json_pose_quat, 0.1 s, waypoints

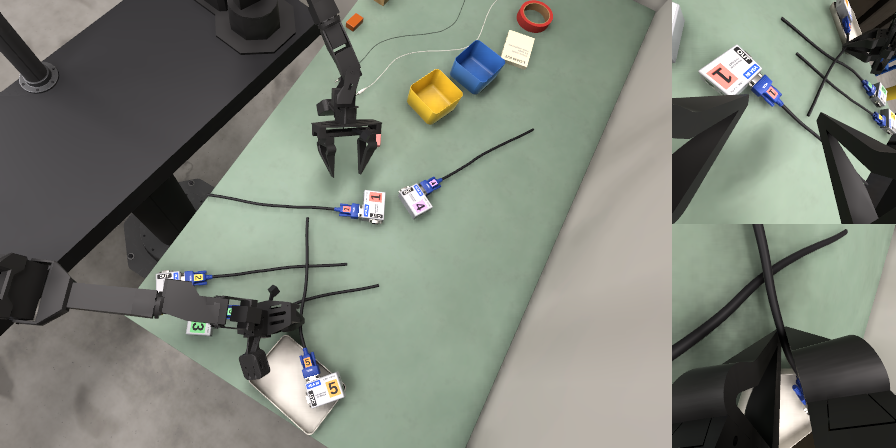R 648 -47 29, 53 43 -73, 54 50 68, 6. L 521 260 102, 47 -57 -68, -53 -79 30, 66. Camera 732 -132 992, -16 30 -94, 78 63 7
{"right": {"position": [0.648, -0.047, 0.029], "rotation": [0.165, 0.380, 0.849, 0.327], "gripper": 0.006}, "left": {"position": [0.521, 0.260, 0.102], "rotation": [0.245, 0.891, -0.207, 0.320], "gripper": 0.066}}

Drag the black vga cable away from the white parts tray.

{"right": {"position": [0.648, -0.046, 0.034], "rotation": [0.165, 0.381, 0.849, 0.327], "gripper": 0.000}, "left": {"position": [0.522, 0.260, 0.103], "rotation": [0.245, 0.891, -0.208, 0.322]}}
